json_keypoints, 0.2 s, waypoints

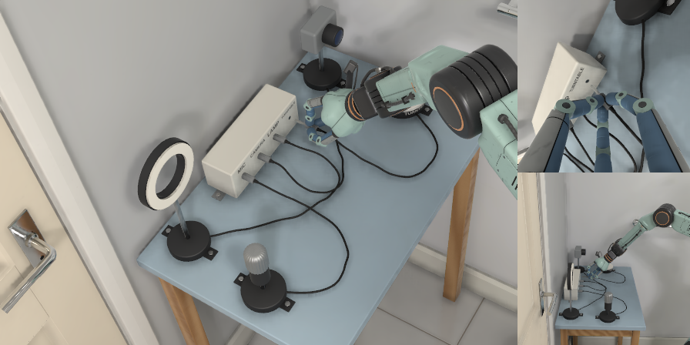R 558 -491 53, 65 -19 -73, -70 20 -68, 7, tips 0 -8 145, 12 5 146, -12 5 146. Base. Camera 193 566 1380, 26 -55 -79, -95 -28 -12
{"arm": {"points": [479.0, -467.7, 140.4, 566.9, -493.6, 61.7, 548.1, -488.2, 43.5], "thumb": [0.0, -8.3, 144.7], "index": [11.9, 5.4, 145.6], "middle": [-11.9, 5.0, 145.8]}, "base": [0.0, 0.0, 0.000]}

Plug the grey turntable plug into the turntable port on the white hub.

{"arm": {"points": [488.3, -470.9, 140.2, 574.1, -495.9, 59.5, 560.1, -492.0, 45.8], "thumb": [0.0, -7.3, 143.7], "index": [-1.0, 3.0, 139.6], "middle": [1.0, 2.5, 139.7]}}
